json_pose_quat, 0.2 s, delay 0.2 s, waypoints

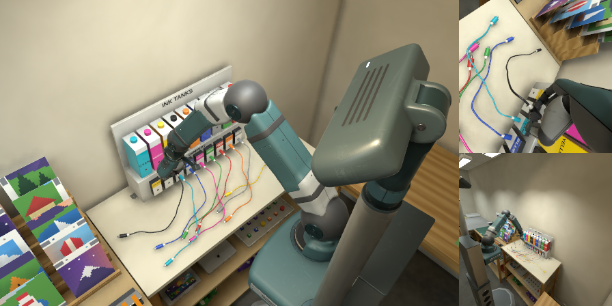R 607 28 160, 15 -55 -82, 43 79 -44, 1, tips 18 35 106, 19 57 108, 7 46 62. Base. Camera -111 531 1197, 46 -50 -74, -73 -68 1
{"arm": {"position": [0.607, 0.028, 0.160], "rotation": [0.133, 0.192, 0.936, -0.265], "gripper": 0.001, "thumb": [0.018, 0.035, 0.106], "index": [0.019, 0.057, 0.108], "middle": [0.007, 0.046, 0.062]}, "base": [0.000, 0.000, 0.000]}

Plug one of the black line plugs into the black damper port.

{"arm": {"position": [0.600, 0.019, 0.100], "rotation": [0.133, 0.076, 0.943, -0.294], "gripper": 0.000, "thumb": [0.019, 0.045, 0.101], "index": [0.022, 0.044, 0.099]}}
